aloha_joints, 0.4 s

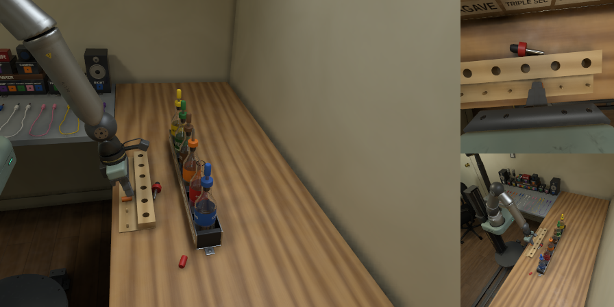R joints 16 31 8 127 -14 9 3, 481 -61 33, 23 0 -97, 0 -100 0, 0. Torso joints 512. Base. Camera 516 -838 655, 27 80 -53, 96 -27 9
[0.284, 0.537, 0.148, 2.224, -0.236, 0.164, 0.060, 0.00, 0.512, 0.000, 0.000, 0.000]

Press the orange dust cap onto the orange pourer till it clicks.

[0.249, 0.537, 0.135, 2.230, -0.230, 0.156, 0.080, 0.00, 0.511, 0.000, 0.000, 0.000]
